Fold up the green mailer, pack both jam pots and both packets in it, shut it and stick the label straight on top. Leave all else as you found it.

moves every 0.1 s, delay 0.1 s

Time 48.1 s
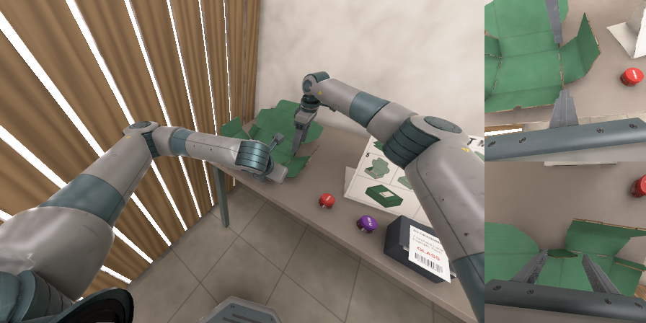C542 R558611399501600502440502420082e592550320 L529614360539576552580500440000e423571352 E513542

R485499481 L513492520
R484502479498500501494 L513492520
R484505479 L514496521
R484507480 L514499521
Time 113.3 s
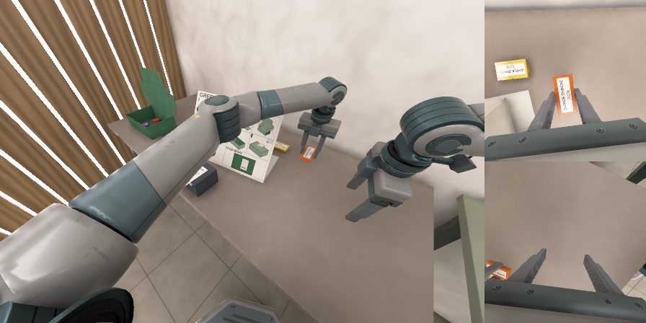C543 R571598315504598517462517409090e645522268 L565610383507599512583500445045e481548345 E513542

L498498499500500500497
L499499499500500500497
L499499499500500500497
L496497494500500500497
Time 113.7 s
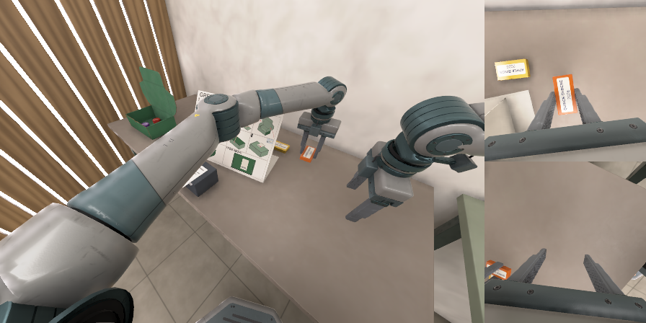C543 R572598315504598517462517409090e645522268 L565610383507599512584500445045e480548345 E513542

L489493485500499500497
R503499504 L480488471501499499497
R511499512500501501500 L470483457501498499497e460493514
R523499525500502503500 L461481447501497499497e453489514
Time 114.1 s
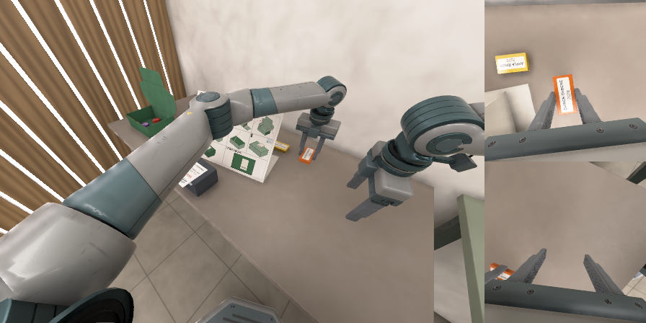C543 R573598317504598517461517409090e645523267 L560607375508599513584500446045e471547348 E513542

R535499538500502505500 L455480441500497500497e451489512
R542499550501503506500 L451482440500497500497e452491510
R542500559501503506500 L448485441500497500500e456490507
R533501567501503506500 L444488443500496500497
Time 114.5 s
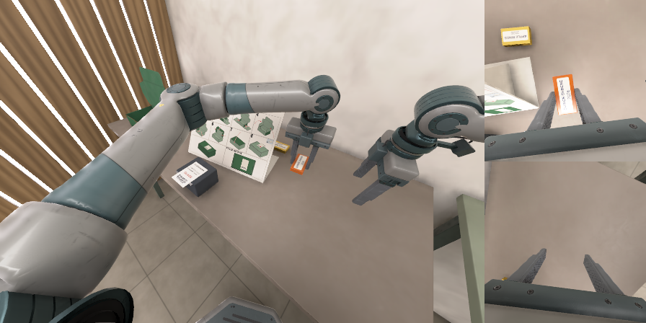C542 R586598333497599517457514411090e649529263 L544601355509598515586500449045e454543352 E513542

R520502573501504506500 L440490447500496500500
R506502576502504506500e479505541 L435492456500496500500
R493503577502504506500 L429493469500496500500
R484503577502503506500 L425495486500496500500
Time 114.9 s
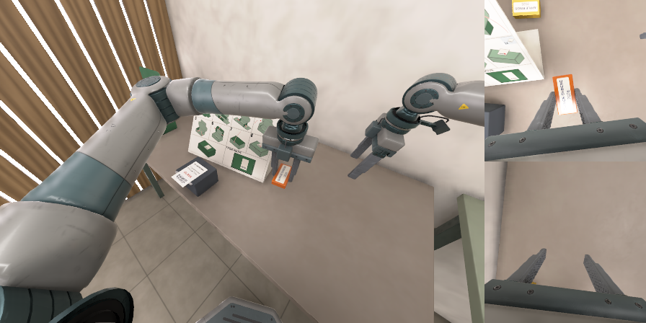C543 R591599359489598517452510413090e643531275 L523598339509598517588500453045e436540353 E513542

R478504577502503505500 L423496503
R472505575502503506500 L423497518500497500500
R466506573502504506500 L425498526500496500500
R459508568502504506500 L428499529501496500500
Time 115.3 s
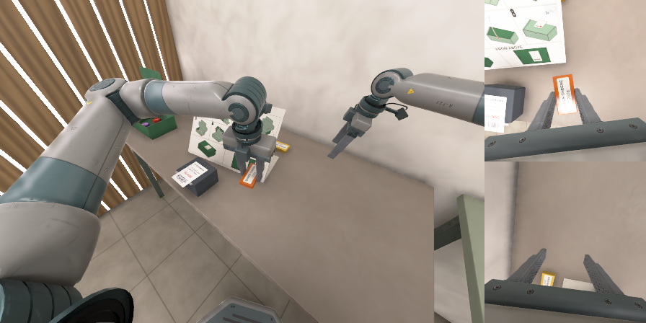C543 R583601385483597518448507415090e629535294 L497597343509598517590499457045e409542349 E513542

R451510563502504506500 L434499528
R444512557502503506500 L444499523501498501500
R439513552502503507500 L458499517501498501500e458503480
R438514546502503506500 L474499511
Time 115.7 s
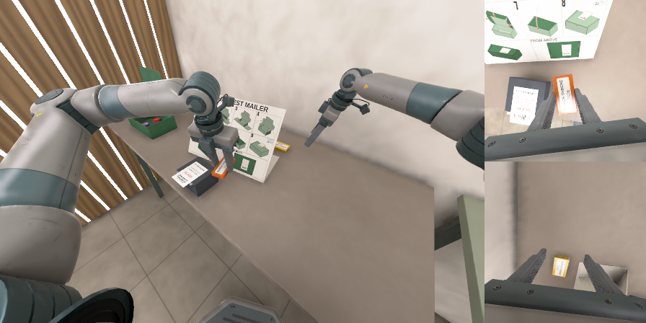C543 R566605406476595519445503417090e609541311 L477597352508598518591500460045e388545340 E513542

R440513541502503506500 L487498505501499500500
R448511534502503505500 L496498501
R459508526502502504500
R473505516501502503500
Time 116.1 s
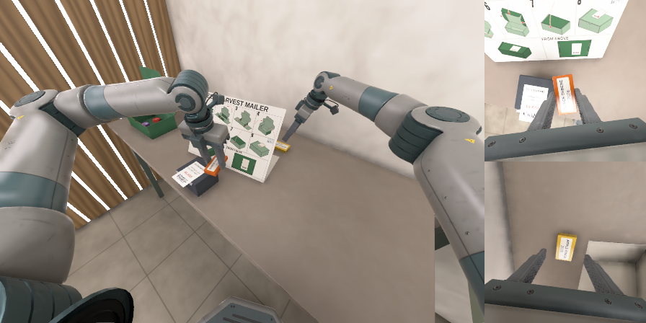C543 R548609419471593521442500419090e587547321 L473597353508598519592500460045e384544338 E513542

R486502507
hold
R500499498501500500500
hold
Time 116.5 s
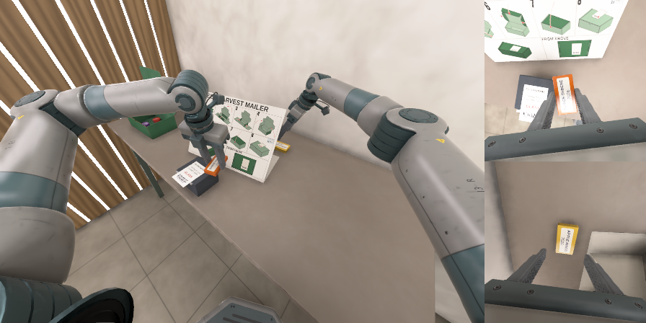C543 R545610422469593522441500419090e582548323 L473597353508598519592500460045e384544339 E513542

R500498498
hold
L501499499
L502499499
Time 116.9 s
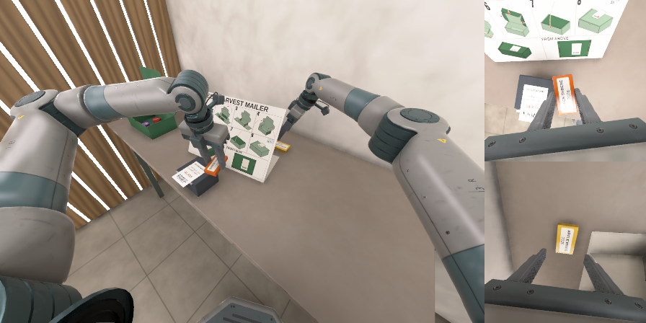C543 R544610422470593522441500419090e583548323 L473597353508598519592500460045e384544338 E513542

hold
hold
hold
R501518499500499500500 L501499498
R501535500500498500500
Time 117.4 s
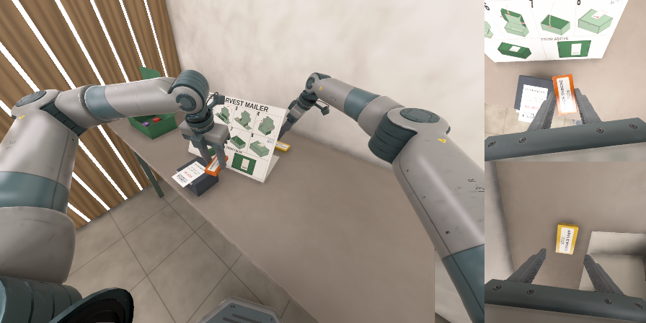C543 R544610422470593522441500419090e582548323 L473597353508598519592500460045e384544339 E513542

R500545499500498500500
R500540499
R500529498
R501520498
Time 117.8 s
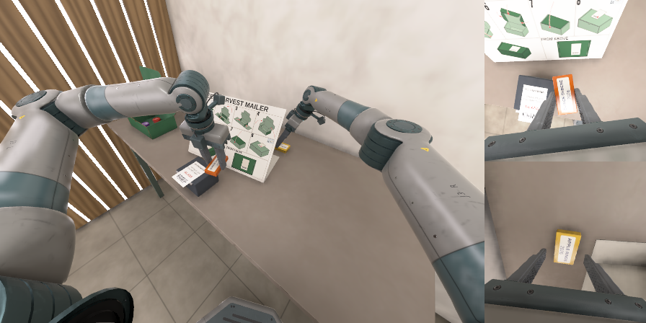C543 R544625422469593521443500418090e580557323 L474597353508598519592500460045e385544339 E513542

R501511498
hold
hold
hold
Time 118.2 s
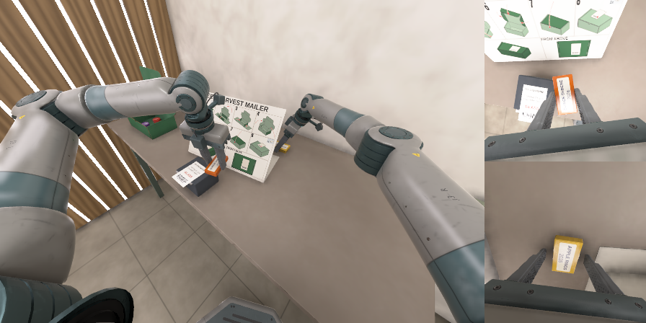C543 R545629422469593521443500418090e579559324 L474597353508598519592500460045e385544339 E513542

R500498497500500500497
R501498497500500500497
R501498497500500500497
hold
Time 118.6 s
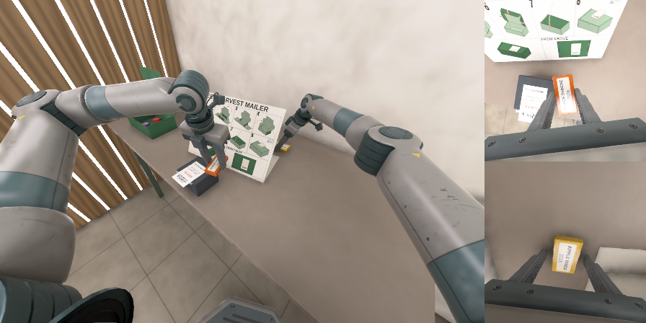C543 R544629422469593521443500418084e579559324 L474597353508598519592500460045e385544339 E513542

R500499498500500500497
R500499498
R500499498500500500497
hold
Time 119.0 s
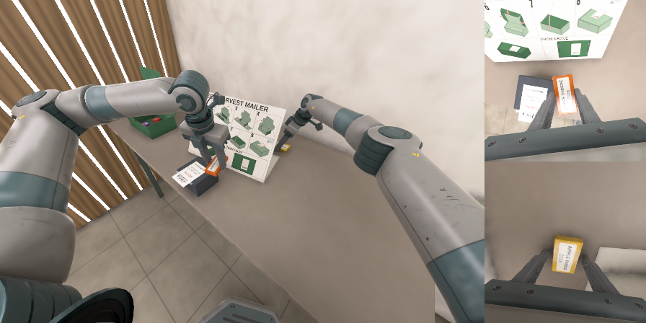C543 R544629422469593521443500418078e579559324 L474597353508598519592500460045e385544339 E513542

R501498497501500500497
hold
R501498497500500500497
hold
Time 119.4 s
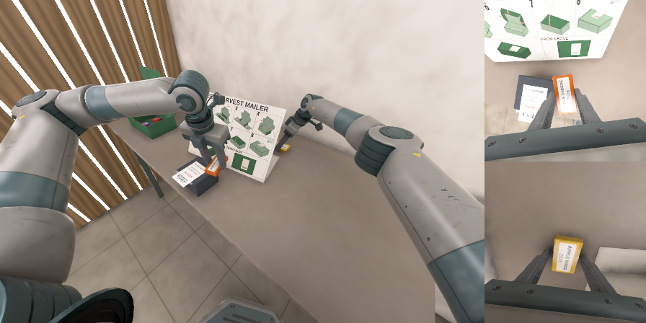C543 R545629422469593522443500418072e580559323 L474597353508598519592500460045e385544339 E513542

R500499498500500500497
hold
R500499498501500500497
hold
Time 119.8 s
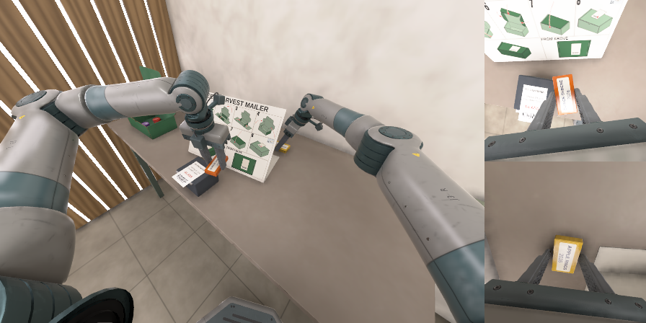C543 R545629422469593521443500418066e579559324 L474597353508598519592500460045e385544339 E513542

R501499497500500500497
hold
R501498497500500500497
hold
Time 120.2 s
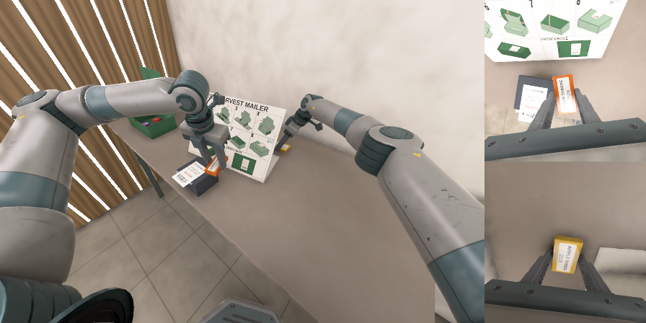C543 R545629422469593521443500418060e580559324 L474597353508598519592500460045e385544339 E513542

R500498498500500500497
hold
R500499498500500500497
hold
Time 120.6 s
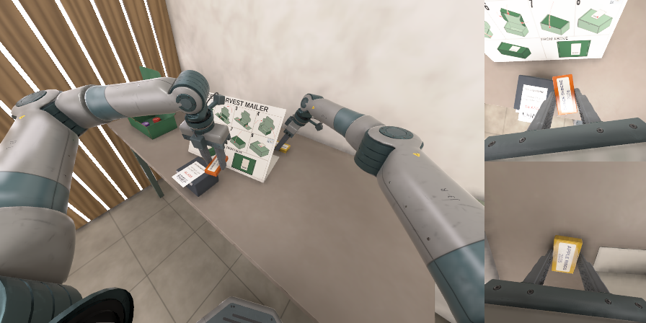C543 R544629422469593521443500418058e579559324 L474597353508598519592500460045e385544339 E513542

R501499497500500500497
R501499497500500500497
R501499497500500500497
R501498498500500500497
R500495498500500500497
R500488498500500500497
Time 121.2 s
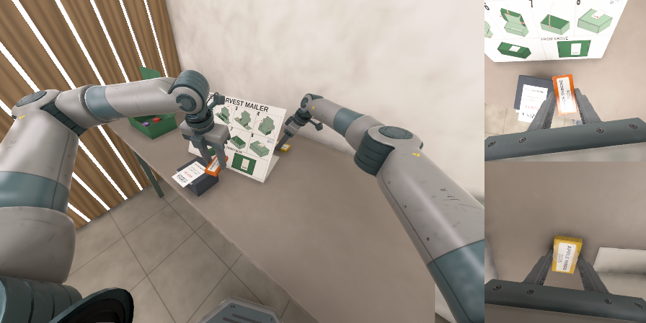C543 R545629422470593521443500418057e579559324 L474597353508598519592500460045e385544339 E513542

R500477497501500500497
R501466497501500500497
R501458497500500500497
R500453497500500501497
